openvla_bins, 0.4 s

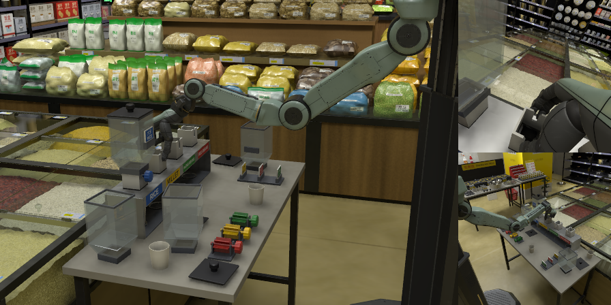R -252 8 1882, -8 100 0, -95 -8 29, 50, tips 20 20 149, 31 89 150, 9 89 150, -14 52 68. Base. Camera 1512, -1 -95 -32

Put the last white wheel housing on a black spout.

128 128 128 128 128 128 117 127 105 132 129 140 130 128 140 131 128 128 128 128 128 128
